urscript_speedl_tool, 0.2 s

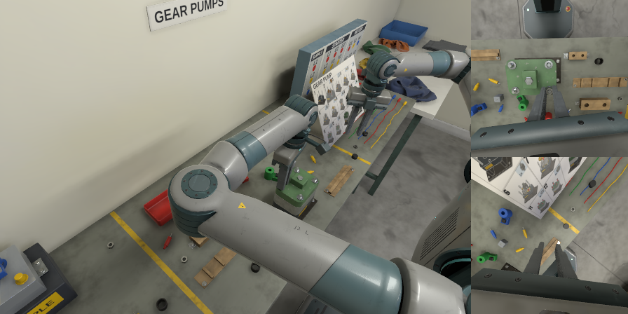R 469 605 795, 0 100 0, 98 0 -19, 30. L 171 621 542, 0 100 0, -55 0 -83, 16. Base. Camera 777, 3 69 72, 100 -4 0

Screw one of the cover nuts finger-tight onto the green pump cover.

speedl(in_tool([0.000, 0.000, 0.000, 0.00, 0.00, 0.00]), a=5) # right
rq_move(196) # right
speedl(in_tool([0.000, 0.000, 0.000, 0.00, 0.00, 2.07]), a=5) # left
rq_move(255) # left
set_base([0.000, 0.000, 0.00])
